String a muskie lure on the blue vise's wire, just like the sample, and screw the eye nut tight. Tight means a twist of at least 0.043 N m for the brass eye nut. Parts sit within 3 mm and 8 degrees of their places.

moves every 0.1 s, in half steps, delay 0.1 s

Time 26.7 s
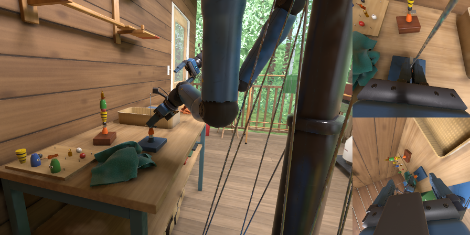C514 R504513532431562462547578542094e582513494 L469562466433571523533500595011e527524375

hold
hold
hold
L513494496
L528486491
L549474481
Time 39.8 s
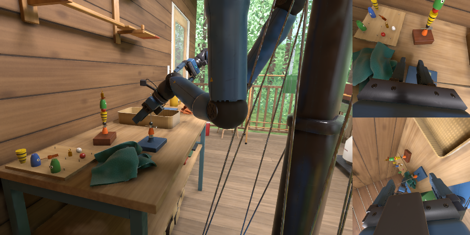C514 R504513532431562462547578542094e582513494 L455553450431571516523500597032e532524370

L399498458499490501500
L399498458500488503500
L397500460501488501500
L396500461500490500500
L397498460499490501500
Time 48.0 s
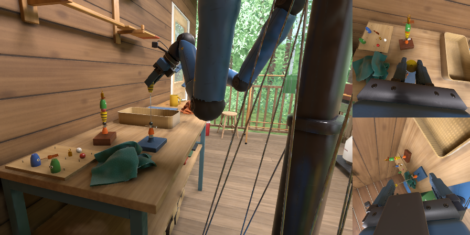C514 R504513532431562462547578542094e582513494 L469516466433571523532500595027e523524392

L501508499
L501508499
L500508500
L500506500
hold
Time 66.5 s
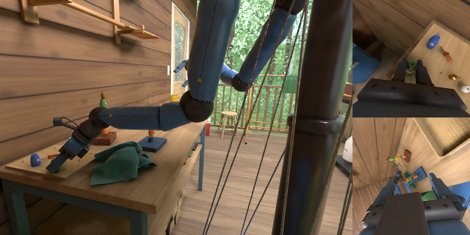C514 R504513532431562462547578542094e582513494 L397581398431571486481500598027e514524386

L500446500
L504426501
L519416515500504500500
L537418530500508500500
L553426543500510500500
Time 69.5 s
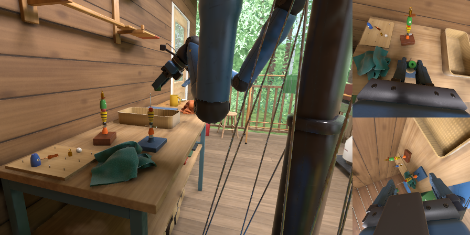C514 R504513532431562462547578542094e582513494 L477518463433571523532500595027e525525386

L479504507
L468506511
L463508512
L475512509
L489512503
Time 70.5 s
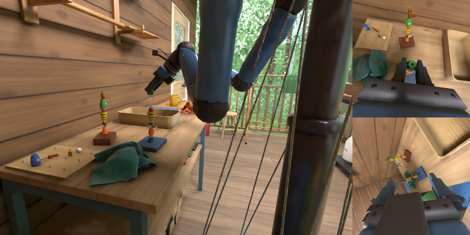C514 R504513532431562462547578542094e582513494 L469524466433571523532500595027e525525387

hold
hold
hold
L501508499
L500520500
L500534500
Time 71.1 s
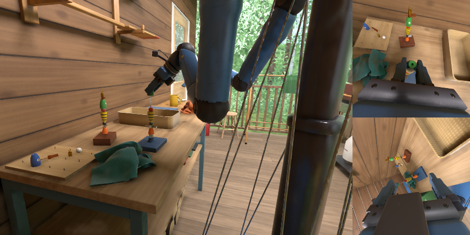C514 R504513532431562462547578542094e582513494 L469526466433571523532500595027e525525385

L500546500
L501546499
L501538499
L501528499
L500518500
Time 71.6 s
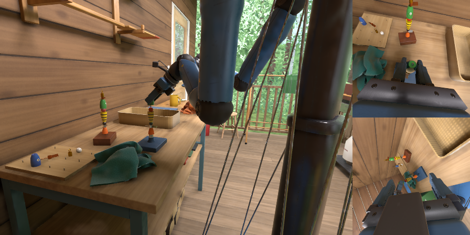C514 R504513532431562462547578542094e582513494 L469536466433571523532500595027e526525381

L500508500
hold
hold
L500500500500500500517
hold
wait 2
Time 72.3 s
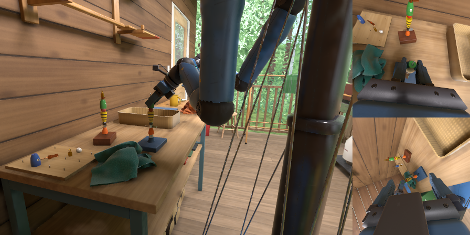C514 R504513532431562462547578542094e582513494 L469538466433570523532500595027e526525380

hold
hold
hold
hold
L510494496
L525488491
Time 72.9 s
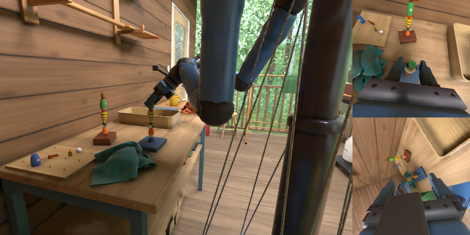C514 R504513532431562462547578542094e582513494 L470538466433571523532500595044e526525379

L546478484
L560470475500498500500
L544472460500490497500
L512480447499482496500
L464500451497476494500
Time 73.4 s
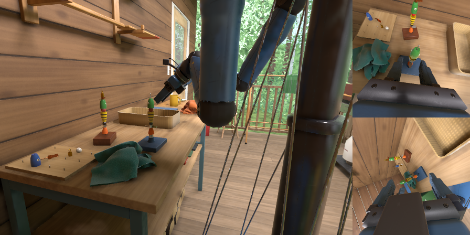C514 R504512532431562462547578542094e582513494 L481532458433571520528500596044e526525375

L421518461498474493480
L403526465498474493500
L402526467500474494500
L405526467500474494500
L405526467500474494500
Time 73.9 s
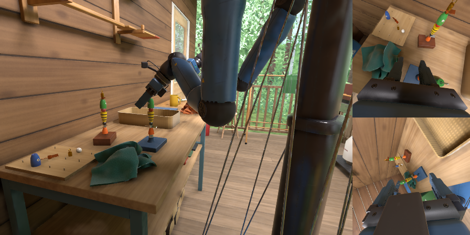C514 R504513532431562462547578542094e582513494 L456538447435576501501500600027e527525380

L405524467500474494500
L405524464501474496500
L403526465501474496500
L405526467500474494500
L405526467501474496500
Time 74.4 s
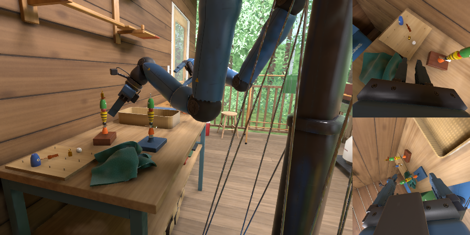C514 R504513532431562462547578542094e582513494 L433545439441579488479500598024e520525389

L405526467501474496500
L406528465501476496500
L407530466501476496500
L409534468503476497500
L409538468504476496500
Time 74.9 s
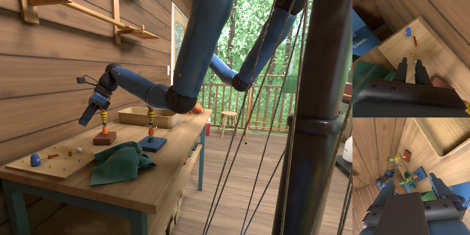C514 R504513532431562462547578542094e582513494 L407553429449582475457500590024e504521399

L412542468504476496500
L413542469503476497500
L420544473503478497500
L432540476503482497500
L450528483503488497500
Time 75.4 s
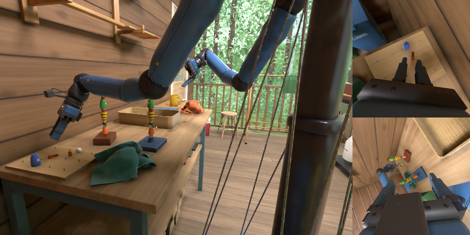C514 R504513532431562462547578542094e582513494 L384565421459585467438500579024e482511405

L469516489503492500500
L486508495
hold
hold
hold
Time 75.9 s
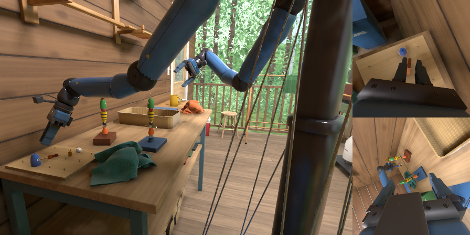C514 R504513532431562462547578542094e582513494 L378568419461586466434500575024e473505407

L500512500
L500530500
L500548500
L500558500
L500548500
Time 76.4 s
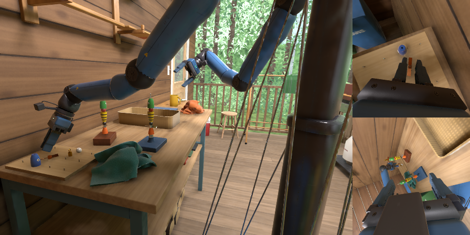C514 R504513532431562462547578542094e582513494 L378576419461586466434500575024e472503408

L500530500
L500514500
hold
hold
L501498501500500500482
hold
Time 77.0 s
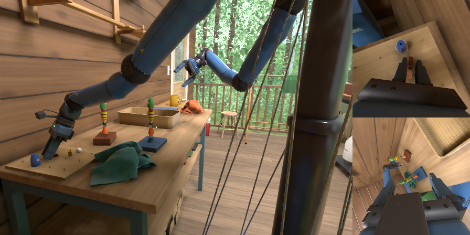C514 R504513532431562462547578542094e582513494 L378582419461586466434500575024e468500409

L500500500
hold
hold
hold
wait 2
L501486499
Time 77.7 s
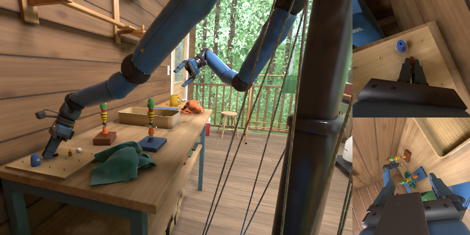C514 R504513532431562462547578542094e582513494 L378582419461586466434500575011e468500409

L501468499
L500440500
L504420501
L526414511499508499500
L550418520499518499500
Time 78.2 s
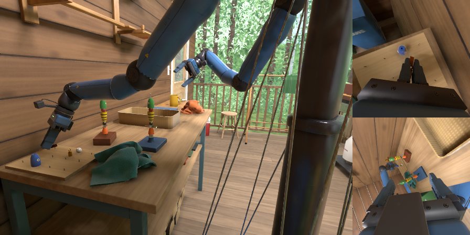C514 R504513532431562462547578542094e582513494 L378570420461586467434499575011e473505407

L568428527499522501500
L580436530499524501500
L586444532499528501500
L588450532499528501500
L591456532497528500500
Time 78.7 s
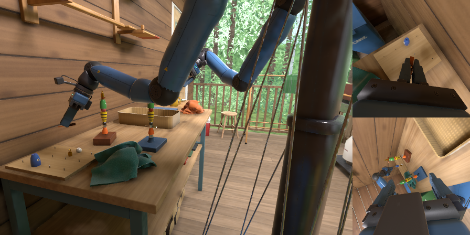C514 R504513532431562462547578542094e582513494 L397551427453585475452499588011e493517402

L594458532497528500500
L595462533499528501500
L597464532499528501500
L598466533499528501500
L598466533500528500500
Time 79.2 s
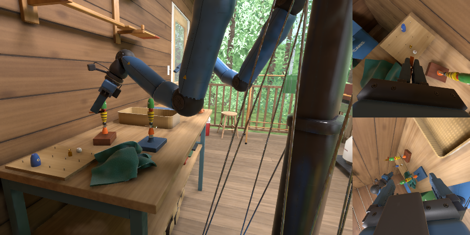C514 R504513532431562462547578542094e582513494 L426538436446584489479500598011e513523395

L598466533500528500500
L598466533500528500500
L598466533500528500500
L598466533500528500500
L598466533500528503500
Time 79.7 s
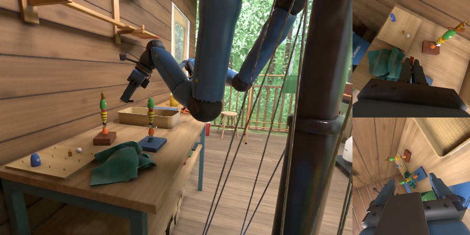C514 R504513532431562462547578542094e582513494 L450530444444583502503500600011e522525389

L600466535500530503500
L598468536500530500500
L593468539500532500500
L565476543501532501500
L532488545501530501500
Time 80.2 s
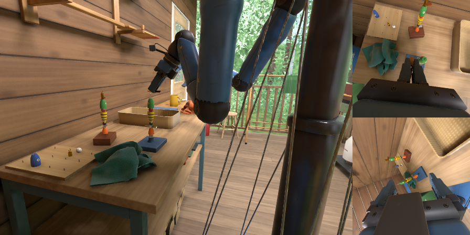C514 R504512532431562462547578542094e582513494 L477520453445582517531501595011e525525385

L501498537500524500500
L485502524500516500500
L486502512
hold
hold
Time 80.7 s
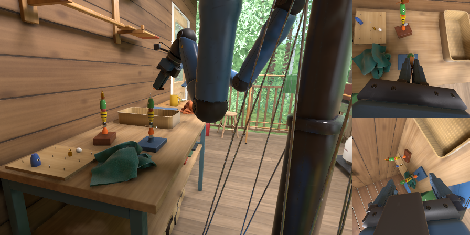C514 R504513532431562462547578542094e582513494 L478519461449581527548500588011e524525388

L503500500500502500500
hold
hold
L490502504
L480502509
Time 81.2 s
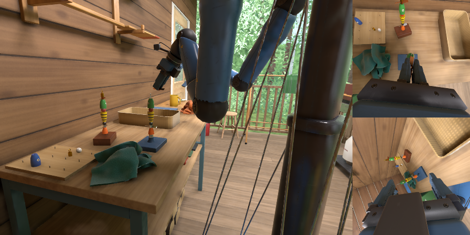C514 R504513532431562462547578542094e582513494 L479519461449581528548500587011e524525388

L472502515
L469504518
L471508516
L473510513
L485510507
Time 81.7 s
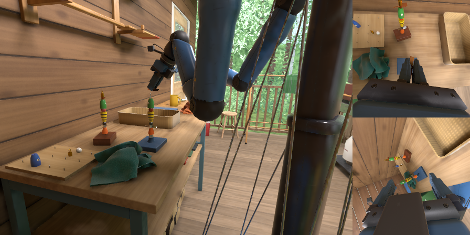C514 R504513532431562462547578542094e582513494 L471521465449581528548500588011e522525392

L494510503
L500510500
L501510499
L500508500
L500508500
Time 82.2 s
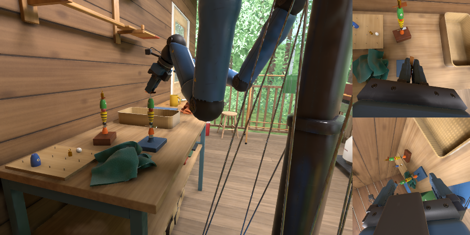C514 R504513532431562462547578542094e582513494 L469524466449581528548500588011e523525391

hold
hold
hold
L501506499
L501514499
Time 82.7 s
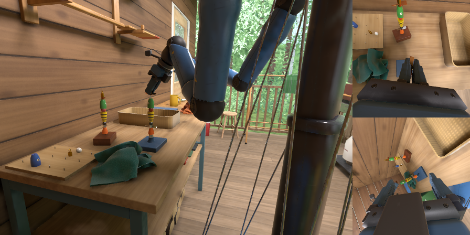C514 R504513532431562462547578542094e582513494 L469525466449581528548500588011e523525390

L500516500
L500514500
L500508500
L500504500503500500500
hold
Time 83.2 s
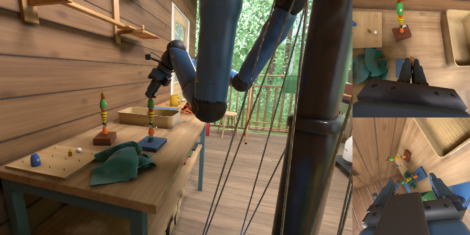C514 R504513532431562462547578542094e582513494 L469529467449581528548500588011e524525388

hold
L500498500500500500515
hold
hold
hold
hold
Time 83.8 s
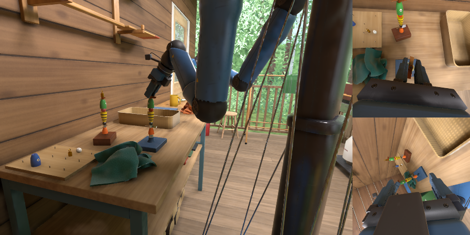C514 R504513532431562462547578542094e582513494 L469529467449581529548499588026e524525387

hold
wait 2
L511496494
L525490485499500501500
L546480472
L556476462499496499500
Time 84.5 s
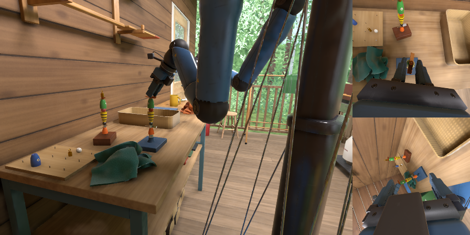C514 R504513532431562462547578542094e582513494 L473527464448581528548500588026e525525386

L519496454497480492500
L469520451494466486500
L431536456493460482500
L412542465494458480500
L407544469495458482500
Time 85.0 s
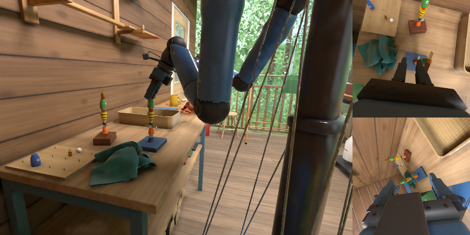C514 R504512532431562462547578542094e582513494 L466532452454588510521500598026e524525387

L410542469498458482500
L412542468500458483500
L412542468500458483500
L412542468502460483500
L410542469504460482500
